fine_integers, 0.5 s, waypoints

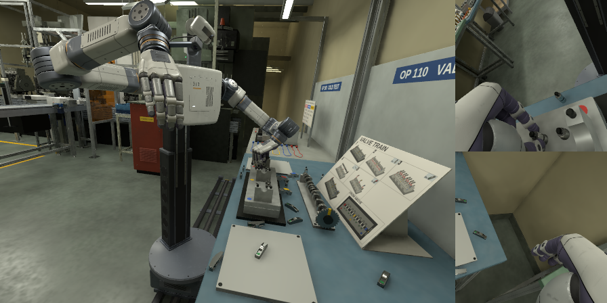R 545 -420 1207, 0 0 -100, 95 -30 0, 96, tips 15 -12 123, 21 106 124, 4 106 125, -13 107 122, -28 104 102. L 420 110 945, -1 -2 -100, 64 77 -2, 1, tips 16 -35 124, 16 -56 126, 7 -45 63, -10 -42 56, -22 -41 51. Base. Camera 939 -646 1270, -67 69 -28, 71 71 7
54476,-42002,120688,-25300,-18618,-16,9600,1495,-1205,12306,2111,10565,12424,395,10633,12532,-1254,10669,12163,-2814,10436,10223,41966,10994,94479,-10644,-29489,334,77,1553,-3472,12428,1618,-5634,12579,667,-4464,6288,-992,-4229,5583,-2167,-4131,5075,0,0,0

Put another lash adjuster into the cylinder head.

54484,-41999,120685,-25314,-18627,-47,9600,1492,-1200,12307,2112,10562,12425,393,10631,12533,-1256,10666,12164,-2815,10434,10224,41955,10999,93678,-10646,-29488,335,0,1605,-4576,12126,1810,-4445,12188,665,-4466,6280,-1005,-4256,5575,-2084,-4049,5130,-31,42,-4
